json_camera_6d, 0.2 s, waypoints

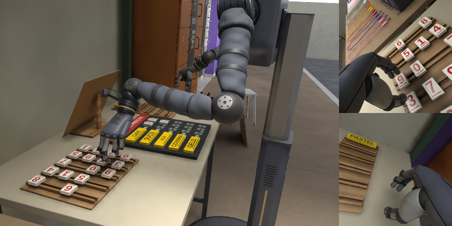R 72 -156 1626, -25 95 17, -84 -30 45, 43, tips 15 18 125, 24 75 126, 6 76 125, -10 40 66, -22 39 59. L -184 132 891, -6 95 32, 41 -27 87, 42, tips 15 -18 125, 24 -75 126, 6 -75 125, -10 -40 66, -21 -39 60. Base. Camera 1344, 6 -95 -32
{"right": {"position": [0.072, -0.156, 1.626], "rotation": [-0.482, 0.032, -0.875, -0.839, -0.304, 0.451], "gripper": 0.043, "thumb": [0.015, 0.018, 0.125], "index": [0.024, 0.075, 0.126], "middle": [0.006, 0.076, 0.125], "ring": [-0.010, 0.040, 0.066], "little": [-0.022, 0.039, 0.059]}, "left": {"position": [-0.184, 0.132, 0.891], "rotation": [-0.910, -0.188, 0.370, 0.410, -0.267, 0.872], "gripper": 0.042, "thumb": [0.015, -0.018, 0.125], "index": [0.024, -0.075, 0.126], "middle": [0.006, -0.075, 0.125], "ring": [-0.010, -0.040, 0.066], "little": [-0.021, -0.039, 0.060]}, "base": [0.000, 0.000, 0.000]}

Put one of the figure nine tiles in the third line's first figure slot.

{"right": {"position": [0.072, -0.156, 1.626], "rotation": [-0.483, 0.032, -0.875, -0.839, -0.301, 0.452], "gripper": 0.043, "thumb": [0.016, 0.017, 0.125], "index": [0.024, 0.075, 0.126], "middle": [0.006, 0.076, 0.125], "ring": [-0.010, 0.040, 0.066], "little": [-0.021, 0.039, 0.060]}, "left": {"position": [-0.189, 0.156, 0.874], "rotation": [-0.942, -0.156, 0.296, 0.329, -0.284, 0.900], "gripper": 0.042, "thumb": [0.015, -0.019, 0.124], "index": [0.024, -0.076, 0.126], "middle": [0.006, -0.076, 0.125], "ring": [-0.010, -0.041, 0.064], "little": [-0.021, -0.039, 0.059]}, "base": [0.000, 0.000, 0.000]}
